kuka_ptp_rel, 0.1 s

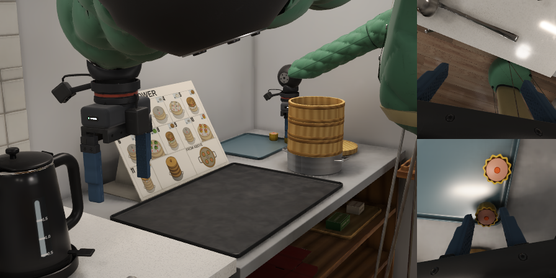R joints 43 73 -69 65 88 -63 -21, 650 -861 41, 0 0 -100, 19 -98 0, 39. L joints 40 83 -57 136 74 -82 52, 481 406 265, 0 0 -100, 0 -100 0, 110. Torso joints 945. Base. Camera 2 1055 529, 44 -86 -25, -89 -45 -1

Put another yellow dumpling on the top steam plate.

R: PTP_REL {A1 -0.13, A2 -0.30, A3 0.01, A4 -0.37, A5 -0.04, A6 0.18, A7 -0.11}
